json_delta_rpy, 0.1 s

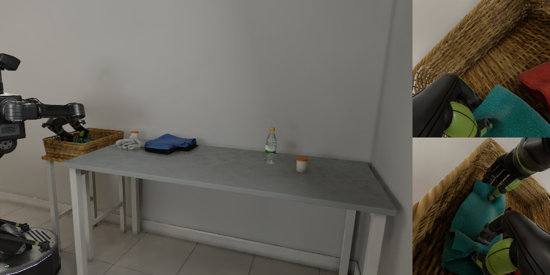R 429 112 785, 5 1 -100, 95 31 5, 3, tips 17 37 124, 23 56 126, 9 54 126, -13 48 122, -28 49 109. L 595 179 784, -3 -1 -100, -96 -29 4, 4, tips 16 -29 124, 21 -49 125, 4 -48 126, -13 -47 122, -28 -49 109. Base. Camera -479 -1953 1314, 74 64 -21, 65 -76 2

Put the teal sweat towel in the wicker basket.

{"right": {"position": {"x": -0.1, "y": -0.1, "z": -2.0}, "grip": 0.00}, "left": {"position": {"x": -0.2, "y": 0.1, "z": -2.1}, "grip": 0.00}}
